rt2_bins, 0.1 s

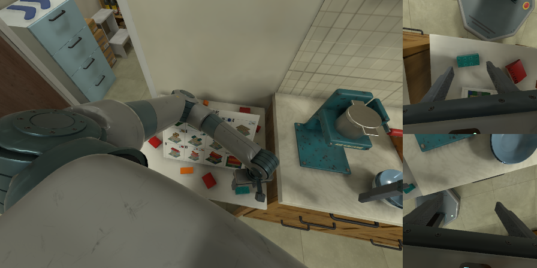R 443 -361 310, 0 0 -100, 0 -100 0, 128. L 367 -12 71, 0 1 -100, -63 77 1, 81. Base. Head 34 58. Camera 112 35 800, 43 30 -85, 56 -83 0

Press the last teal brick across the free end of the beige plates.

0 128 128 128 128 128 128 0 127 128 124 128 128 127 95 128 128 128 128 128
